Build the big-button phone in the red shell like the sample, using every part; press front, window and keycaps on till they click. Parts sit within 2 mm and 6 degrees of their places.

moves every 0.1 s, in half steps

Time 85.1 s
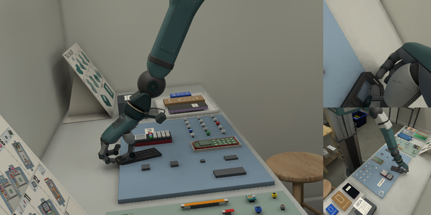C515 R461606517494598516407501464006t517531606i518561608m507544574e538480529

Rt501503500i501495500
Rt501498500i501495500
Rt500499500i500498499
Rt500502498i500497497m500500499
R500500503497502500500t500505498i500496497m500500497
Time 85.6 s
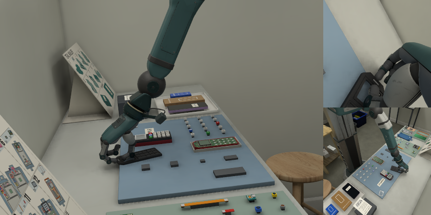C515 R461606516494598516407501464005t517531606i518558608m507544574e538480529

R499500504496506499500t501506498
R498500509493512499500i501494498m500500497
R496502513490516496500i501493497m500500497
R496502513490518496500m500500497
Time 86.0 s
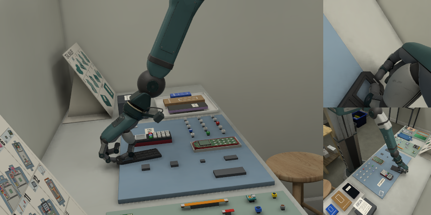C515 R461606518497599512404500472003t518533606i518559608m507544570e538480530

R499502510489516498500
R499502507491514498500
R499504507494510497500
R500502506497506500500t499502499i501495497m500500499
